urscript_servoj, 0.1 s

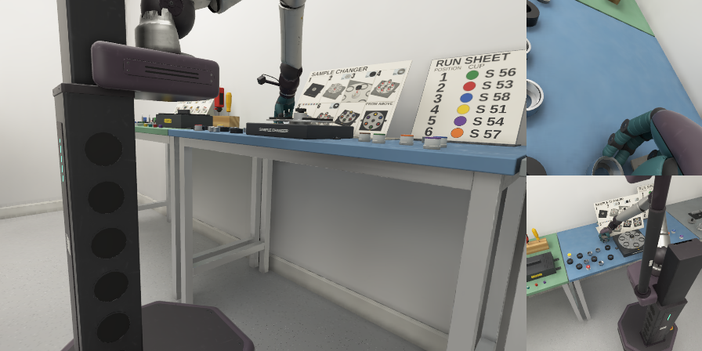R joints 16 59 41 90 -18 16 -39, 591 209 842, 0 0 -100, 55 84 0, 34, tips 15 21 124, 24 70 126, 7 71 126, -10 40 66, -22 39 59. Torso joints 681. Base. Camera -217 -698 861, 62 77 -17, 78 -62 3
servoj([0.2725, 1.0285, 0.7208, 1.5733, -0.3144, 0.2741, -0.6821])
rq_move(164)
set_thumb([0.015, 0.021, 0.124])
set_index([0.024, 0.070, 0.126])
set_middle([0.007, 0.071, 0.126])
set_ring([-0.010, 0.040, 0.066])
set_little([-0.022, 0.039, 0.059])
set_torso([0.681])
set_base([0.000, 0.000, 0.0000])

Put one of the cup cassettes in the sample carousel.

servoj([0.2746, 1.0216, 0.7242, 1.5724, -0.3123, 0.2825, -0.6810])
rq_move(201)
set_thumb([0.016, 0.031, 0.122])
set_index([0.023, 0.067, 0.124])
set_middle([0.006, 0.066, 0.123])
set_ring([-0.010, 0.041, 0.065])
set_little([-0.021, 0.039, 0.058])
set_base([0.000, 0.000, 0.0001])
